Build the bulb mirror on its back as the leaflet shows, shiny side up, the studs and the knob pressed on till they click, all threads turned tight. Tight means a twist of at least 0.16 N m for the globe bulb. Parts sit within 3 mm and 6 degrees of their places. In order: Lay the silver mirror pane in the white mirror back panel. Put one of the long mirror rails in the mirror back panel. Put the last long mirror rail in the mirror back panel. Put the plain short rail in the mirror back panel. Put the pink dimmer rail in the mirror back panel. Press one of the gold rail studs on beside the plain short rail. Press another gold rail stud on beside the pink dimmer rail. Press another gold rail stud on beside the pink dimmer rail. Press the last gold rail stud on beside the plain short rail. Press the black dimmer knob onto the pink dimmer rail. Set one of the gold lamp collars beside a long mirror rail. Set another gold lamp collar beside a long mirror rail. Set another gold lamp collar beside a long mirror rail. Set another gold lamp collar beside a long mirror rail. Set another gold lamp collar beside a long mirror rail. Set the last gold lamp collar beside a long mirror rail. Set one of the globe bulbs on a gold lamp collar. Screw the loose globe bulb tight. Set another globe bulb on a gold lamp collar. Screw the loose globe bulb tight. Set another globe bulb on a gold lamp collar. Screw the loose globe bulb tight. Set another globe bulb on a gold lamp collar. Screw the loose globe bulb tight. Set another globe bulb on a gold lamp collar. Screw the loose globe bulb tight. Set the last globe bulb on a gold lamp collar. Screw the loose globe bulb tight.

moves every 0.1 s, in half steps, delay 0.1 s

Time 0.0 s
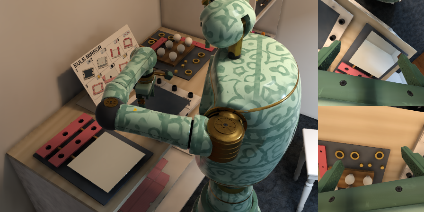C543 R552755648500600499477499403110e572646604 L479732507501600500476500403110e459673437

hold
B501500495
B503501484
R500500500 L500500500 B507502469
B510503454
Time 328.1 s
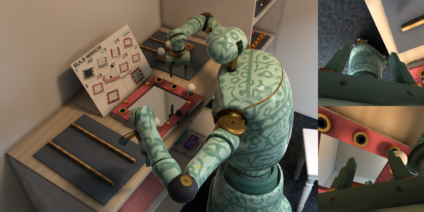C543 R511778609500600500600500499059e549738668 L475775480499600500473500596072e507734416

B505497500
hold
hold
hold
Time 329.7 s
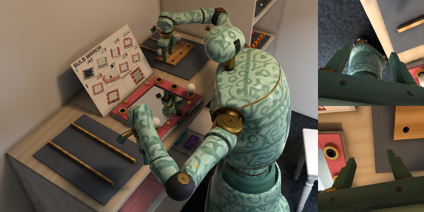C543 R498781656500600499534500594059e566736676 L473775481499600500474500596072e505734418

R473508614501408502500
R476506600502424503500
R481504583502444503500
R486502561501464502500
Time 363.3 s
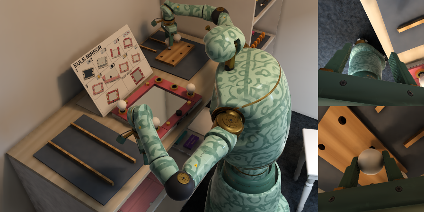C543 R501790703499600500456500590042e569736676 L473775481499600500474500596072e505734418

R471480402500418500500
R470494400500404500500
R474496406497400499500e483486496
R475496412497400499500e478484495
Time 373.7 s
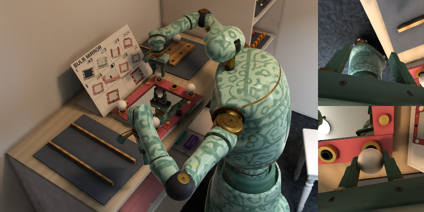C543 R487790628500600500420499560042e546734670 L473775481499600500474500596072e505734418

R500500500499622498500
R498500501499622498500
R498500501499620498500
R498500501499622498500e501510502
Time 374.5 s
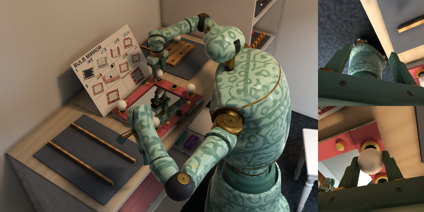C543 R487790628500600500577500564042e546740670 L473775481499600500473500596072e505734418

R500500504502622499500
R500500504501620497500
R500500504501620497500
R503500505502622496500
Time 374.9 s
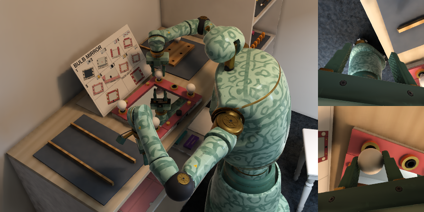C543 R486790628499600499598501480042e546745670 L473775481499600500473500596072e505734418

R503500505501614497500
R503500505500572496500
R505500504500528496500
hold
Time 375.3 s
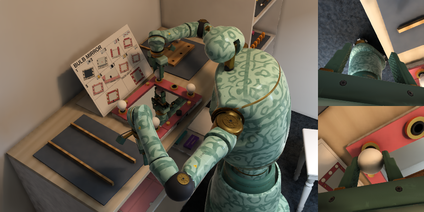C543 R486790628498600500558501419042e545749669 L473775481499600500473500596072e505734418

hold
R503500501500500500500
hold
hold
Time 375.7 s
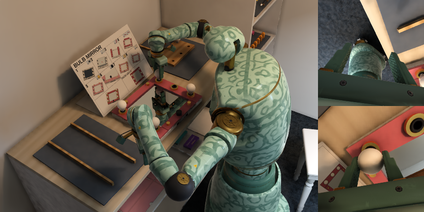C543 R486790628498600501556501417042e545749669 L473775481499600500474500596072e505734418

hold
R502498499500500500500
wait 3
R503498501500496500510
R504500502499482498500
R505500504498460497500
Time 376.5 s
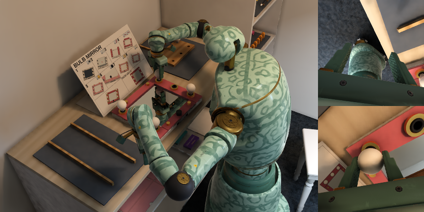C543 R486790628499600500558501418052e545749669 L473775481499600500474500596072e505734418

R502500503499426498500
R500498500498396501500
R502498499499382503500
R502498499499380503500
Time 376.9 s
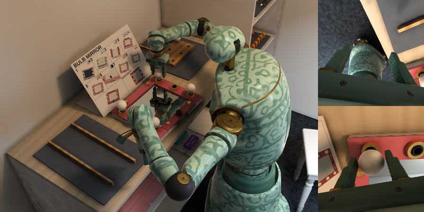C543 R486790628500600499594500466052e545746669 L473775481499600500474500596072e505734418

R500498500498380501500
R500498500498378501500
R502500499499380503500
R502500499499380503500
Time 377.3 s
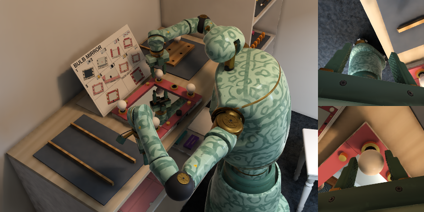C543 R486791628500600499585500552052e546742670 L473775481499600500474500596072e505734418

R500498500499378503500
R500498500501380502500
R500498500500378500500
R502498499498378501500
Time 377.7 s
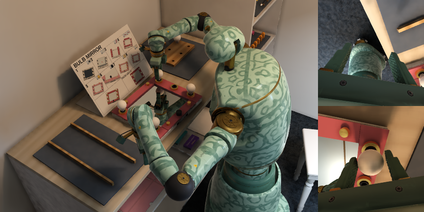C543 R486791628500600500513500599052e546739670 L473775481499600500474500596072e505734418

R500498500498378501500
R501498502498378501500
R500498500498378501500
R502498499499380503500
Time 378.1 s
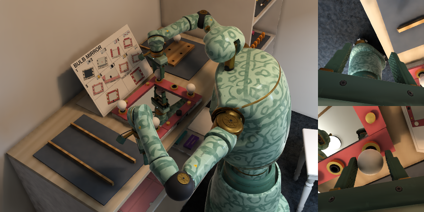C543 R486790628501600500430500571052e546735669 L473775481499600500474500596072e505734418

R502498499499380503500e501480497
R502498499500380500500
R500498500500380500500
R500500500498386501500
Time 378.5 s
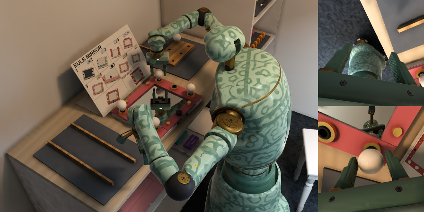C543 R487790628500600501400500490052e546732669 L473775481499600500474500596072e505734418

R500500500498428501500
hold
hold
hold
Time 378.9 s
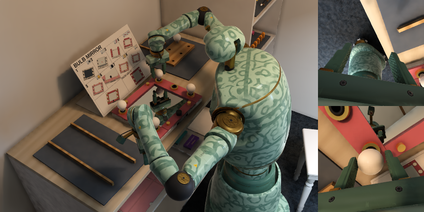C543 R486791628500600500414500449052e546730669 L473775481499600500474500596072e505734418

R502498499500516500460
R502498499502538499460
R502500499502574499460
R500500500502604499490
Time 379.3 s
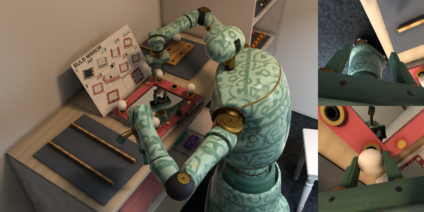C543 R486790628500600500406500467042e546731669 L473775481499600500474500596072e505734418

R500500500502620499490
R500500500501622497490
R500500500501620497500
R500500500501620497500
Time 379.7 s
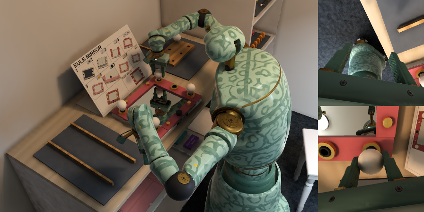C543 R486791628499600500414499551042e546734669 L473775481499600500474500596072e505734418

R500500500501624497500
R500500500501622497500e498510501
R500500500499622498500
R500500500498622497500
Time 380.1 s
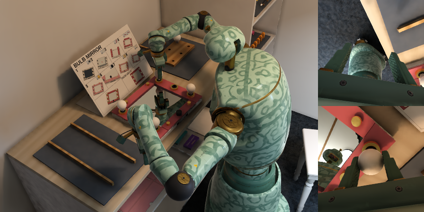C543 R486791628499600501486499599042e546737670 L473775481499600500474500596072e505734418

R500500500498622497500
R500500500499620498500
R500500500499622498500
R500500500499622498500
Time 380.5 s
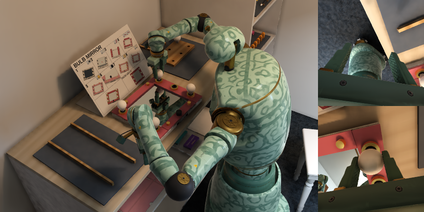C543 R486791628500600500568500573042e546740670 L473775481499600500474500596072e505734418

R500500500499622498500
R500500500501620497500
R500500500501622497500
R503500501501622497500
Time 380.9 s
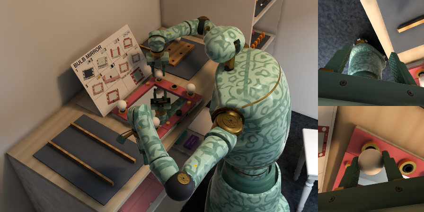C543 R486791628499600500600501491042e545744670 L473775481499600500474500596072e505734418

R503500501501622497500
R503502501500612496500
R503500501498570497500
R503500501498526497500
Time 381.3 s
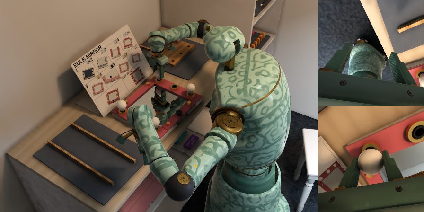C543 R486791628499600501561501421042e545749669 L473775481499600500473500596072e505734418

hold
hold
R503500501499484498510
R503500501499462498500
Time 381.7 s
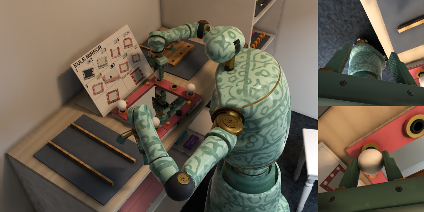C543 R486791628499600501557501418047e545750669 L473775481499600500474500596072e505734418

R502500499499426498500
R501498497497396499500
R500498500498382501500e501472502
R500498500498378501500
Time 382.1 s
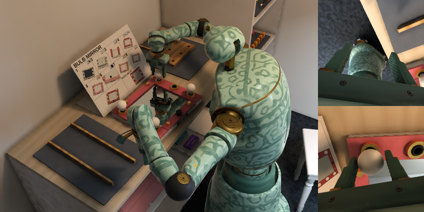C543 R486791628500600500594500465052e545747669 L473775481499600500474500596072e505734418

R502498499498378501500
R502498499498380501500
R500498500499380503500
R501500502499378503500
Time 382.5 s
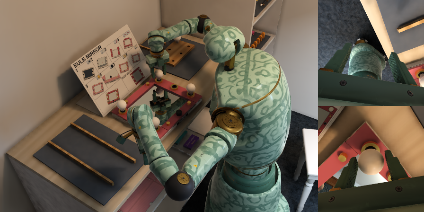C543 R486791628500600499586500552052e545742670 L473775481499600500474500596072e505734418

R502500499498378501500
R500498500500380500500
R500498500499380503500
R500498500499380503500
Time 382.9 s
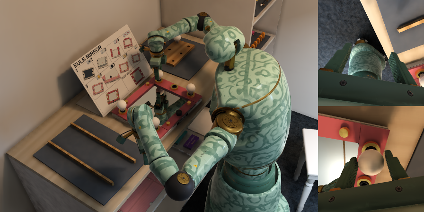C543 R486791628501600500512500599052e545739669 L473775481499600500474500596072e505734418

R503498501498380501500
R502498499498378501500
R502498499498380501500
R500498500499378503500
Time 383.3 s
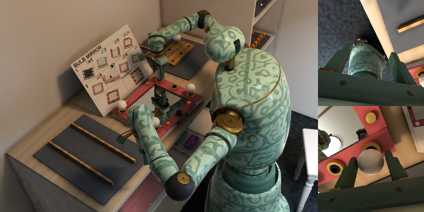C543 R486791628500600500430500572052e546736669 L473775481499600500474500596072e505734418

R500500500501380502500
R500498500500378500500e502480499
R500498500500378500500
R500498500498380501500
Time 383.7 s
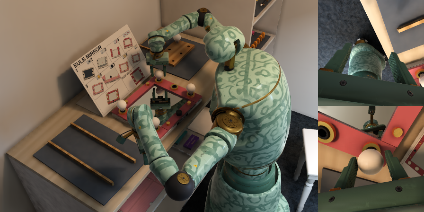C543 R486791628500600501401500490052e546732669 L473775481499600500474500596072e505734418

R502500499498380501500
R502498499498386501500
R502498499500428500500
R500498500500474500500
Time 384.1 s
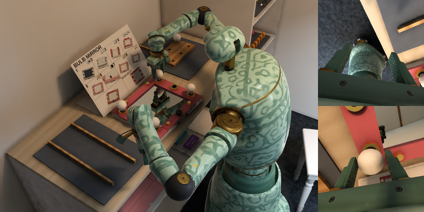C543 R486791628500600500440500420052e546730669 L473775481499600500474500596072e505734418

hold
hold
R502500499500518500495
R502500499500538500500
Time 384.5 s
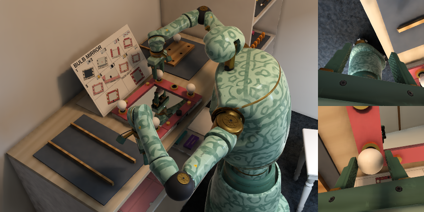C543 R486791628500600500443500418052e546729669 L473775481499600500474500596072e505734418

R503500501502572499500
R503500501502602499495
R500500500502618499500
R500500500500620500495e501508502
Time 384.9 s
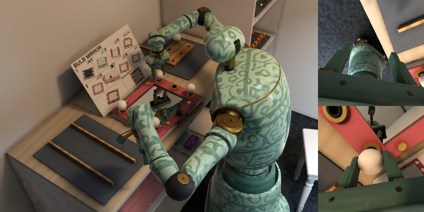C543 R486791628500600500407500464043e546731669 L473775481499600500474500596072e505734418

R500500500500620500500
R500500500502620499495
R500500500502620499500
R500500500502620499500
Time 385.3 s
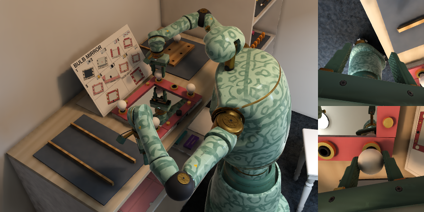C543 R487791628500600500413500550042e546733669 L473775481499600500474500596072e505734418

R500500500499620498500
R500500500499620498500
R500500500499620498500
R500500500499622498500
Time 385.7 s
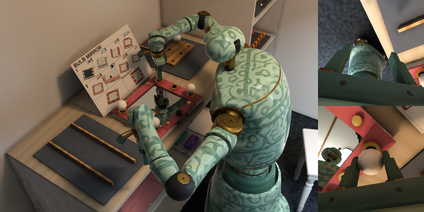C543 R487791628500600500484500599042e546737670 L473775481499600500474500596072e505734418

R500500500499622498500
R500500500502620499500
R500500500502620499500
R500500500502620499500
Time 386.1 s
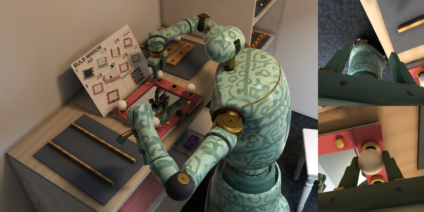C543 R486791628500600500567500575042e546740670 L473775481499600500474500596072e505734418

R500500500502622499500
R501500502501620497500e496512498
R501500502501620497500
R501500502501610497500
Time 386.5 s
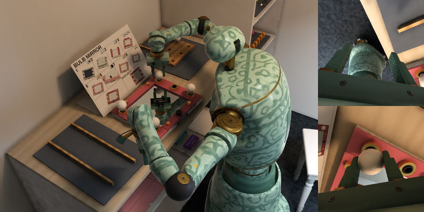C543 R486791628499600499600501494042e546744670 L473775481499600500474500596072e505734418

R501500502501570497500
R503500501501528497500
hold
hold
